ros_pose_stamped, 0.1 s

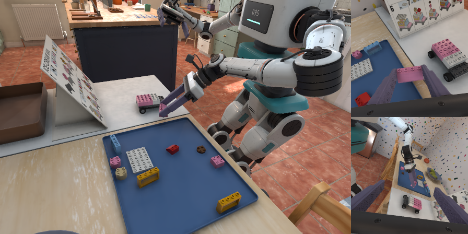R 427 -212 1033, 2 95 -31, 91 11 40, 128. L 537 163 824, 72 -13 -69, -17 -99 1, 63. Camera 642 804 1233, -19 -80 -57, -98 20 5
right_pose: {position: {x: 0.4266, y: -0.2119, z: 1.0327}, orientation: {x: -0.444, y: -0.678, z: -0.498, w: 0.308}}
right_gripper: {position: 0.1280}
left_pose: {position: {x: 0.5368, y: 0.1627, z: 0.8236}, orientation: {x: 0.915, y: -0.077, z: 0.395, w: 0.037}}
left_gripper: {position: 0.0627}

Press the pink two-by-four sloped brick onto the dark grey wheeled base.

right_pose: {position: {x: 0.4265, y: -0.2120, z: 1.0327}, orientation: {x: -0.444, y: -0.678, z: -0.498, w: 0.308}}
left_pose: {position: {x: 0.5297, y: 0.1125, z: 0.8335}, orientation: {x: 0.917, y: -0.026, z: 0.399, w: 0.011}}
left_gripper: {position: 0.0530}
